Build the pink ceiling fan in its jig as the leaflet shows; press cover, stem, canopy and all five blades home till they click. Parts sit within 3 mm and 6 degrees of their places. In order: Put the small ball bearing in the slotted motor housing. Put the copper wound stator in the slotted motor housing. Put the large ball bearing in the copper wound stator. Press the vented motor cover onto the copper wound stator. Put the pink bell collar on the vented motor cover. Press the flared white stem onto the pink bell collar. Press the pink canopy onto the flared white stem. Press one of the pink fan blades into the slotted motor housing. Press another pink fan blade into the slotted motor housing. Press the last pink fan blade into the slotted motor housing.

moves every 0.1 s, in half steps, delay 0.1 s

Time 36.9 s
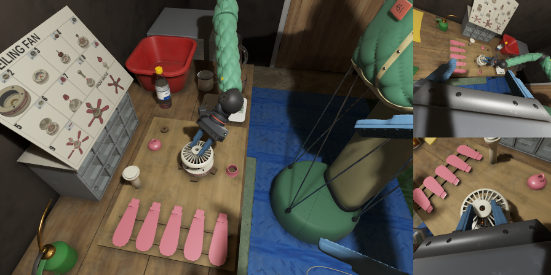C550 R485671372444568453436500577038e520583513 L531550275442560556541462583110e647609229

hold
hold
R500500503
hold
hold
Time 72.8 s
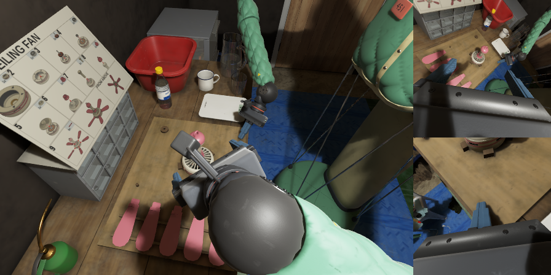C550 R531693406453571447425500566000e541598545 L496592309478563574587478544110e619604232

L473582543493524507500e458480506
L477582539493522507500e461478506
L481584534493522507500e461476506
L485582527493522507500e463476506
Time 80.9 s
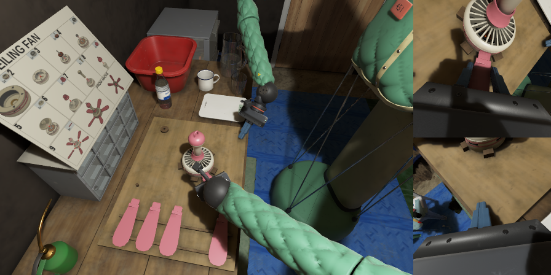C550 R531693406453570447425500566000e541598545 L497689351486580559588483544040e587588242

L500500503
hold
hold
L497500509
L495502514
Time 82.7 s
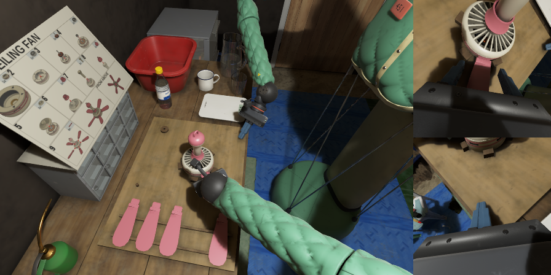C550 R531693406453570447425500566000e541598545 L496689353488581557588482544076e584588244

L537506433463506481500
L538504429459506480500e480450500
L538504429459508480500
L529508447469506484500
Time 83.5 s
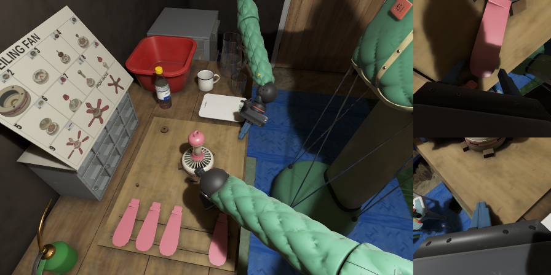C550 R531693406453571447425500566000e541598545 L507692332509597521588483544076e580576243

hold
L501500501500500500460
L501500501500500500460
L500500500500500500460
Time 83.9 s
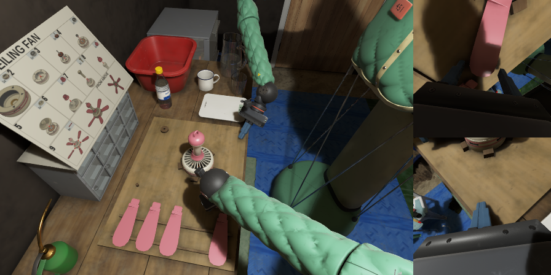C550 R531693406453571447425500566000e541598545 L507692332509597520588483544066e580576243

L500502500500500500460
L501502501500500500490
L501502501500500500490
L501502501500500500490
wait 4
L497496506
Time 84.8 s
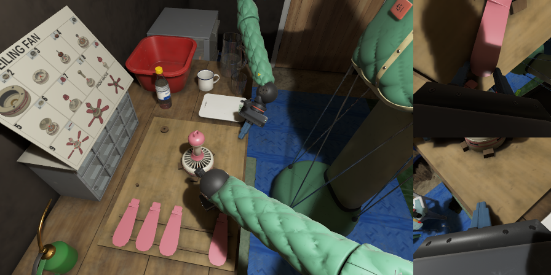C550 R531693406453571447425500566000e541598545 L507692332509597521588482544053e580576243

L496492510
L493494516
L493498519
L493498519
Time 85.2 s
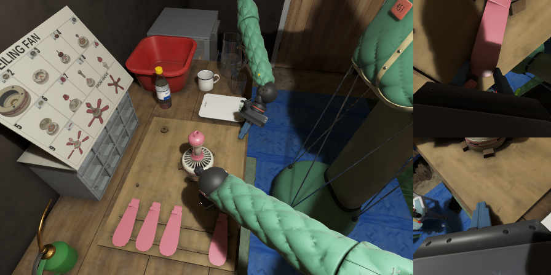C550 R531693406453571447425499566000e541598545 L507691332510598519588482544053e579576244

L495500517501498501500
hold
hold
L497500511
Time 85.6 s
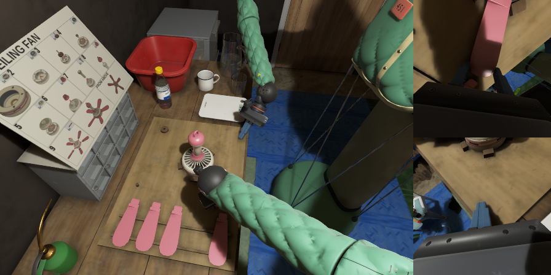C550 R531693406453571447425499566000e541598545 L507691332510598518588482544053e578576244

L501500504
L504502499
L506502494
L506500494501500501500
hold
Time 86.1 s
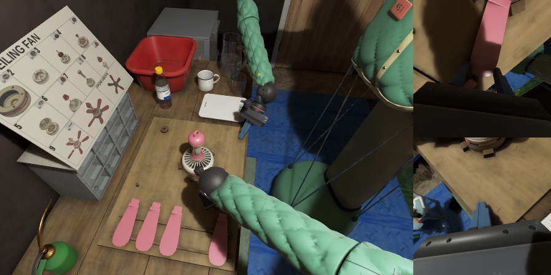C550 R531693406453570447425500566000e541598545 L507691332509598520588482544053e580576243

hold
hold
L501500499
L500500503500502500513
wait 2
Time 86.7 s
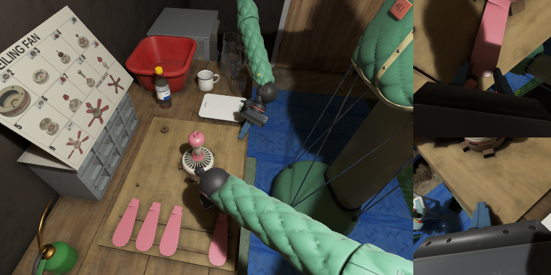C550 R531693406453570447425500566000e541598545 L507691332509597521588482545053e580576243

hold
L500502500
hold
hold
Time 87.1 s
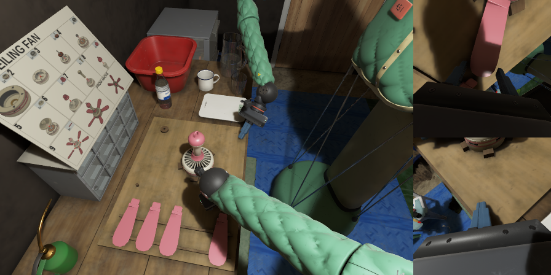C550 R531693406453571447425500566000e541598545 L507691332509597521588482544066e580576243

hold
L501474501
L501450499500504503492e507472490
L498450482507518510500
L498468465516534515500
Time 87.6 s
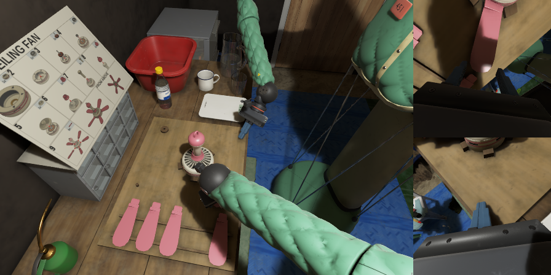C550 R531693406453571447425500566000e541598545 L507684331508597521590484541066e582573242

L496484446522546518500
L496496438526552519500
L496504432527554518500
L497508434526548516500
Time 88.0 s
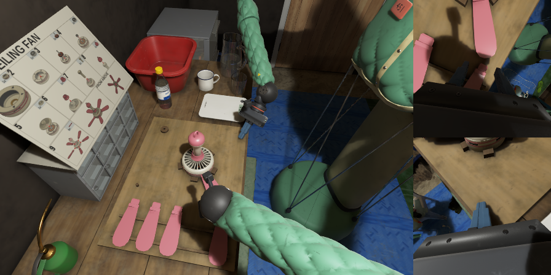C550 R531693406453571447425500566000e541598545 L506681319505593535600492506058e593573235

L498518453519534512500
L500528475510518507500
L500522494
L501508499500502500500
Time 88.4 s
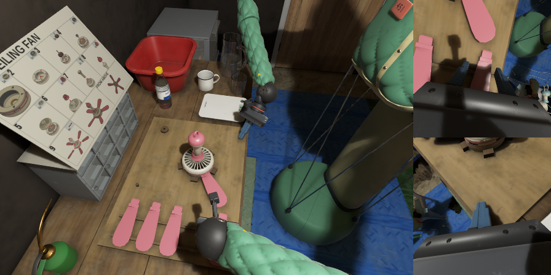C550 R531693406453571447425500566000e541598545 L505685310507589545599500484058e599577232

hold
hold
hold
L510518510e494502503
L519534515500502500500e492508506
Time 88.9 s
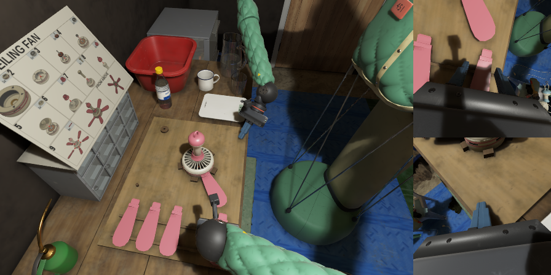C550 R531693406453571447425500566000e541598545 L506685310507589545599500484058e599577232

L516538512
L509534505
L503522503
hold
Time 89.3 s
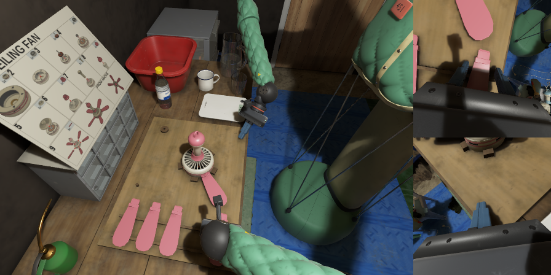C550 R531693406453571447425500566000e541598545 L508692312508589545599500483058e598580233

hold
L501500501500500500460
L501500501500500500460
L501502501500500500460
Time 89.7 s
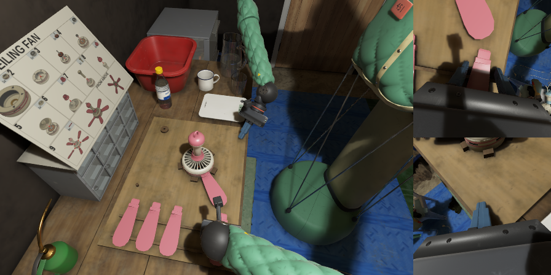C550 R531693406453571447425500566000e541598545 L508693312508589545598500483048e598580233

L501502501500500500460
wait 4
L500476503
L502452510500496500500
L506446539499482499500
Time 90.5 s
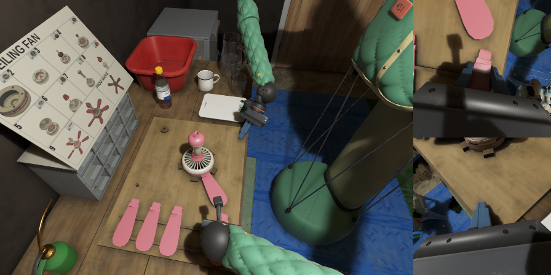C550 R531693406453571447425500566000e541598545 L508691312508589545599500483040e598579233

L516456573500466497500
L519476596501454496500e489488503
L522492604501448496500e478490509
L522500599501446496500e478502512
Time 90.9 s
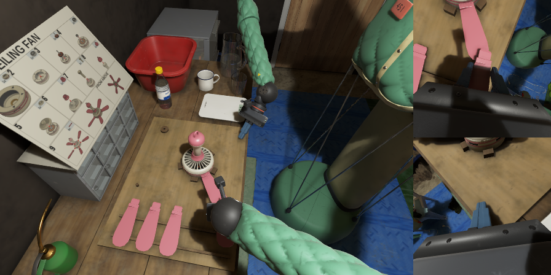C550 R531693406453571447425500566000e541598545 L511682325499589546600498506040e599575232

L523500586503446494500e485512510
L524500576503446494500e500540508
L525500566501444496500e517564505
L524502559503442497500e517568508
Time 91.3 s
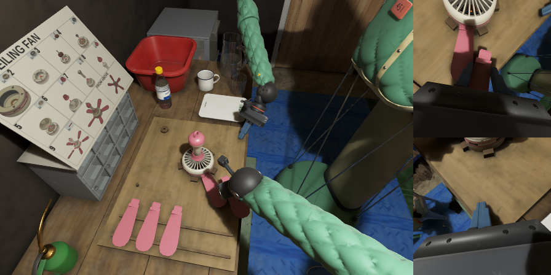C550 R531693406453571447425500566000e541598545 L516682344485589543590494544040e597579234

L517502555506440497500e503554514
L512502556506440497500e492554523
L510502562504436496500
L503502561503436497500
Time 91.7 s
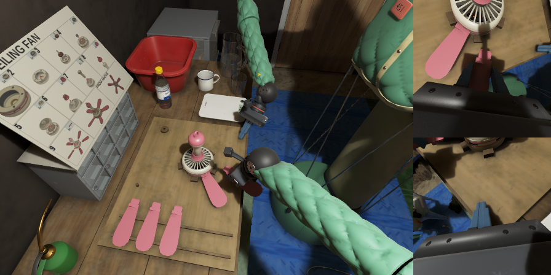C550 R531693406453571447425500566000e541598545 L520682357470588536562490578040e598592236

L496504562504434499500
L490506560506434500500e467578557
L487508557506434500500e457568562
L484512548506440500500e455556562
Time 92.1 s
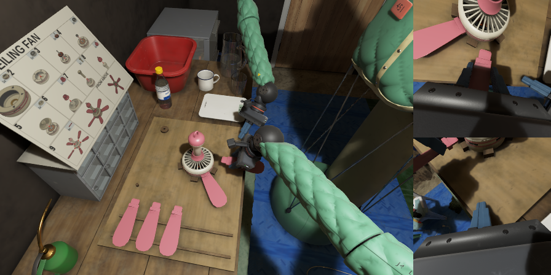C550 R531693406453570447425500566000e541598545 L519682370458588521518486597040e593608247

L485530536503458500500e467548552
L485540519501476499500e484538537
L485530505e492520520
L484516499500496500500e493504507
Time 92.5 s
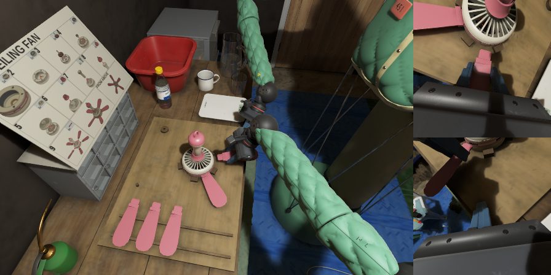C550 R531693406453570447425500566000e541598545 L515687377453588509487483598040e587619257

L490504499
hold
hold
hold
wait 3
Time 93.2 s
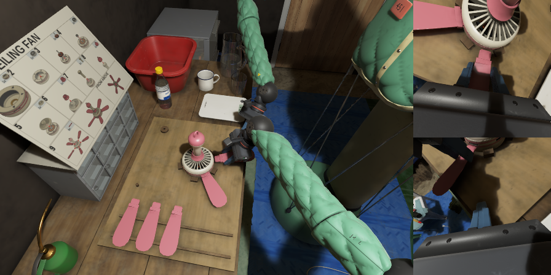C550 R531693406453570447425500566000e541598545 L513689377453588508485483597040e586619258

L501502499
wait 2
L500502500
L497502497
L491502495
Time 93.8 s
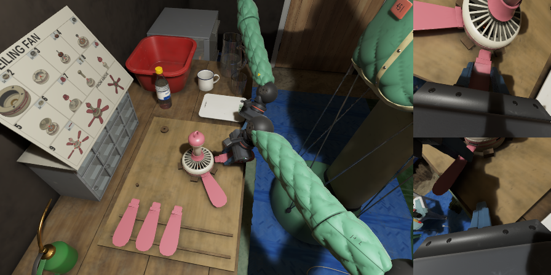C550 R531693406453570447425500566000e541598545 L513689377453588508485483597040e586619258

L487502496
L489502497
L490500499
hold
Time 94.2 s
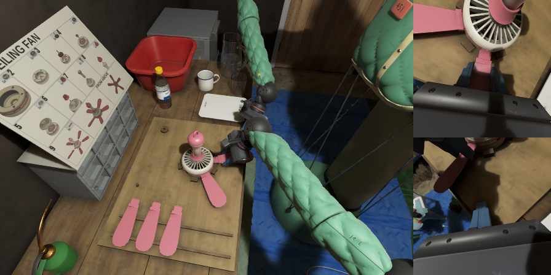C550 R531693406453570447425500566000e541598545 L511689376454588508485483597040e585619258

hold
L500502500
L510502501
L517502503
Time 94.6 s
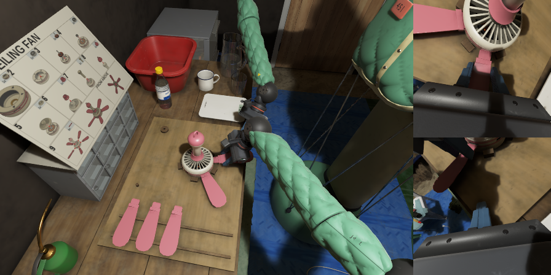C550 R531693406453570447425500566000e541598545 L512689376453588508485483597040e586619258

L518500504
L509500503
L499502499
L496502499
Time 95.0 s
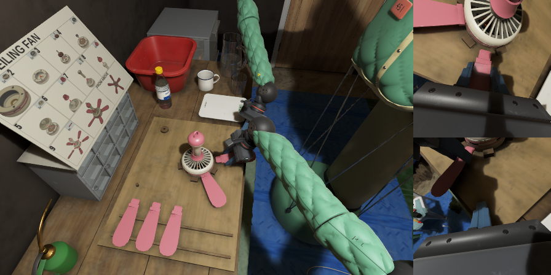C550 R531693406453570447425500566000e541598545 L514689376453588508485483597040e587620258

hold
hold
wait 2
L497502503
L493504504
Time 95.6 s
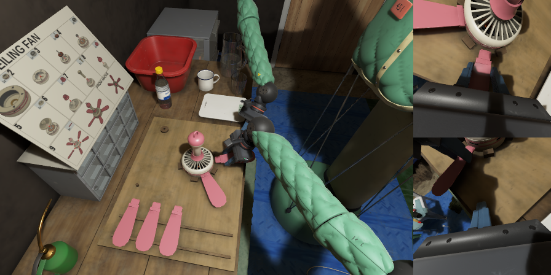C550 R531693406453570447425500566000e541598545 L513689376453588508485483597040e587620258

L490502502
L490502499
L490502499
L490502499
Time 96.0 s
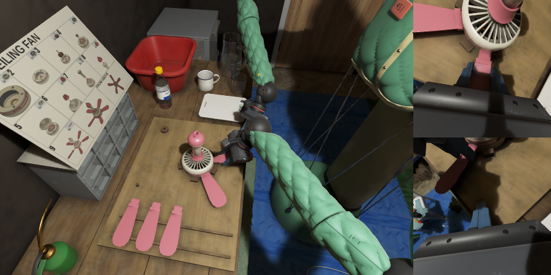C550 R531693406453570447425500566000e541598545 L511690377453588508485483597040e586620259

hold
hold
L504500501e500498497
L516500501e504498496
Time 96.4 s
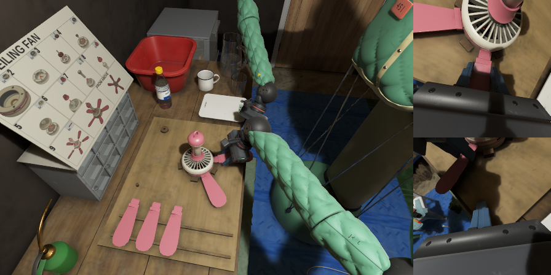C550 R531693406453570447425500566000e541598545 L511690377454588508485483597040e586620259

Le503500497
hold
hold
L499502501
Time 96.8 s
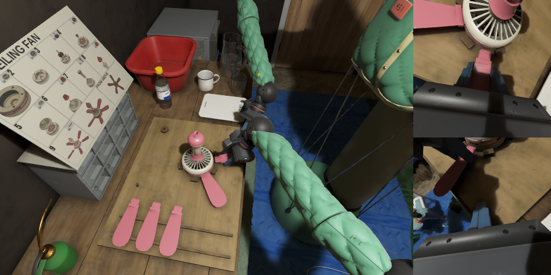C550 R531693406453570447425500566000e541598545 L513690377453588508485483597040e586619258

hold
hold
L503500500
hold
hold
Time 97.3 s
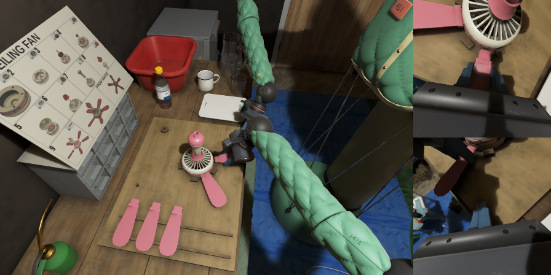C550 R531693406453570447425500566000e541598545 L513690377453588508485483597040e586619258

L500502500
hold
L496498499
L490496499
L487498499
L489500500
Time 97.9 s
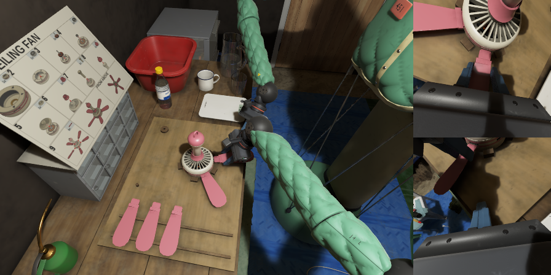C550 R531693406453570447425500566000e541598545 L512689377453588508485483597040e585619258

L493500499
hold
hold
hold
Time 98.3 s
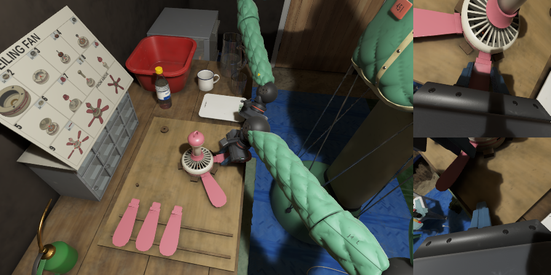C550 R531693406453570447425500566000e541598545 L510689376453588508485483597040e585619259

L494502500500500503500
L487502499501498504500
L483502497
L486502497500498503500
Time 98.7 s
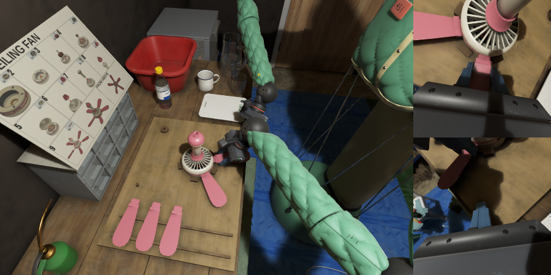C550 R531693406453570447425500566000e541598545 L508689376452587508484482597040e585619259

L491502497
L496502499
hold
hold
L491502497
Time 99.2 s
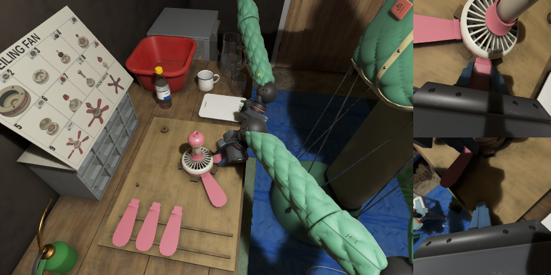C550 R531693406453570447425500566000e541598545 L507689376451587508484482597040e585619259

L489502497
L487502496
hold
hold
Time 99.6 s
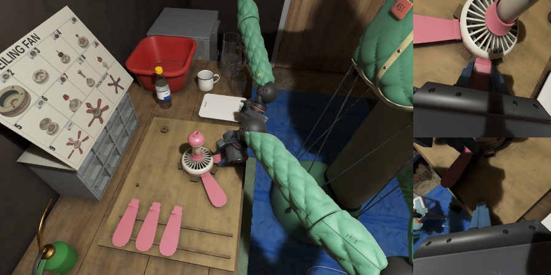C550 R531693406453570447425500566000e541598545 L507689376452588509484482597040e584619259

L493500499
L499500499
hold
L499502499500500503536
Le494494500
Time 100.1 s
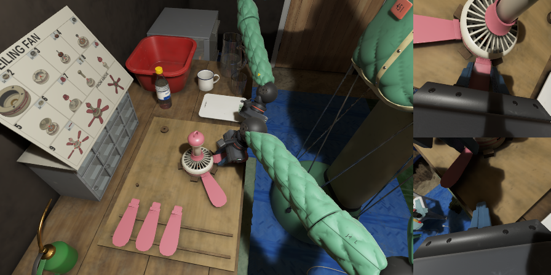C550 R531693406453570447425500566000e541598545 L507689376451587508484482597040e585620259

hold
hold
L504500501499500499500
L517502503500500494500
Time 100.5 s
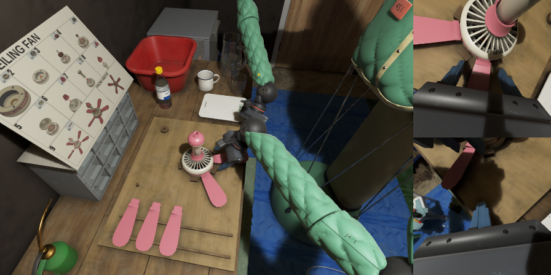C550 R531693406453570447425500566000e541598545 L506689376451587508484482597076e584619259

L534502505501502487500
L558504509504506479500
L578504514505506469500e503490491
L587506517505506466500e500490494
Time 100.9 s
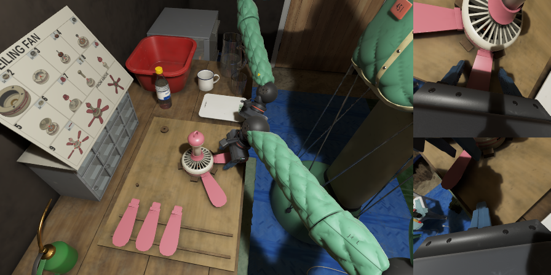C550 R531693406453570447425500566000e541598545 L513689377459591510484482597076e585618258

L582506515504506467500e499492496
L561510512504506476500
L533512506503504486500
L514510503
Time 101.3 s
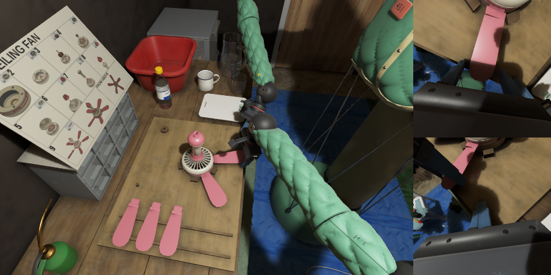C550 R531693406453570447425500566000e541598545 L530691380480597514485483597076e586617257

L504506501500500497500
hold
hold
L503500500500500500460
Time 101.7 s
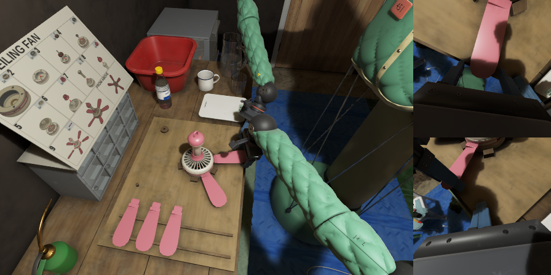C550 R531693406453570447425500566000e541598545 L531692380483598515485483597076e586618257

L503500500500500500460
L500502500500500500460
L500502500500500500460
L500502500500500500460
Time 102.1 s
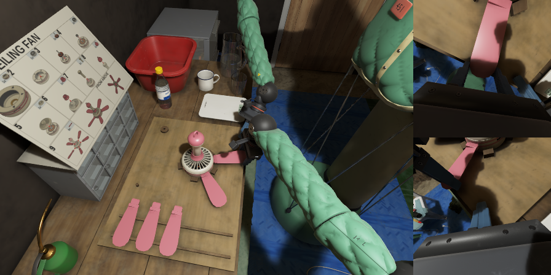C550 R531693406453570447425500566000e541598545 L531692380484598515485483597054e586618257

L500502500500500500490
L501502501500500500490
L501502501500500500490
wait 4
L496496499
L491492497
L486494497
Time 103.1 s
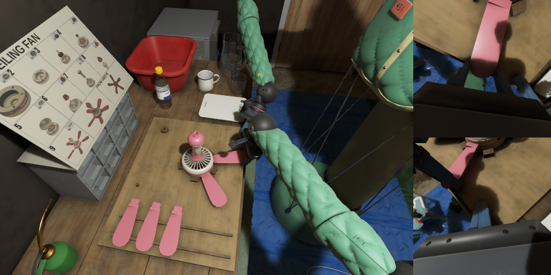C550 R531693406453570447425500566000e541598545 L531691380484598515485483597054e586618257

L483498497
L482500496
hold
hold
L490500499
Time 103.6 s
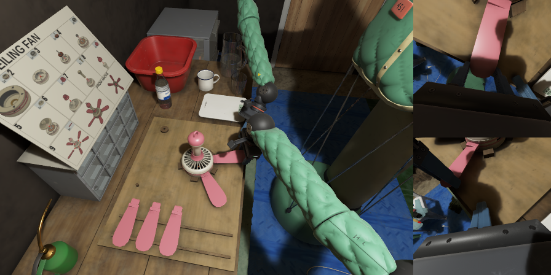C550 R531693406453570447425500566000e541598545 L531691380486598515484483597054e585617257

L497500500
L506502500
L510502501
L511500503
hold
